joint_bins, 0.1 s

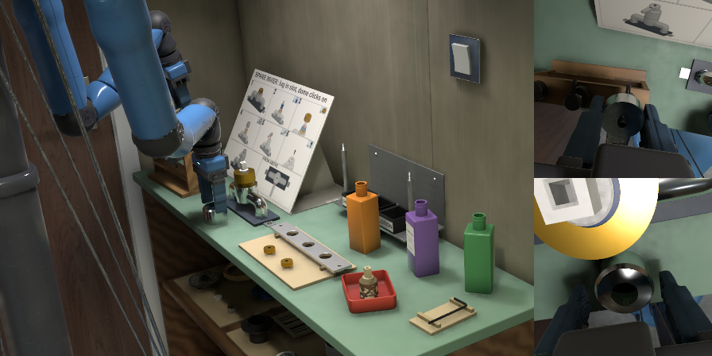R joints -47 14 72 0 -87 51, 380 106 47, -1 0 -100, -8 -100 0, 71. L joints 18 1 123 0 -110 -23, 444 332 237, 23 8 -97, -8 -99 -10, 38. Torso joints 785. Base. Camera -453 -1584 801, 47 81 -35, 84 -54 -10

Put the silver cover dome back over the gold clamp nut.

128 129 122 128 133 128 192 128 128 128 128 128 128 76 128 128 128 128
